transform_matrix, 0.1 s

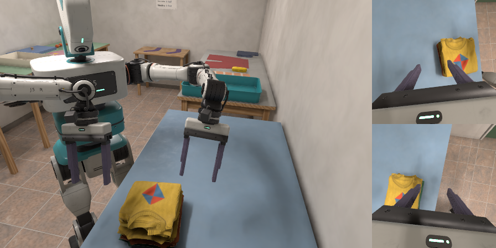R 466 -120 202, 31 -17 -93, -70 -71 -11, 89. L 624 156 202, 18 -31 -93, -69 -72 10, 89. Base. Camera 1051 -219 691, -70 52 -49, 59 81 3
right matrix: 0.647 -0.696 0.313 0.466 -0.683 -0.711 -0.167 -0.120 0.339 -0.106 -0.935 0.202; gripper: 0.089
left matrix: 0.701 -0.689 0.183 0.624 -0.624 -0.718 -0.308 0.156 0.344 0.102 -0.933 0.202; gripper: 0.089
base: 0.000 0.000 0.000

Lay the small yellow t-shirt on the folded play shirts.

right matrix: 0.647 -0.694 0.315 0.457 -0.682 -0.712 -0.168 -0.139 0.341 -0.106 -0.934 0.218; gripper: 0.099
left matrix: 0.705 -0.688 0.174 0.606 -0.624 -0.718 -0.309 0.182 0.338 0.109 -0.935 0.218; gripper: 0.099
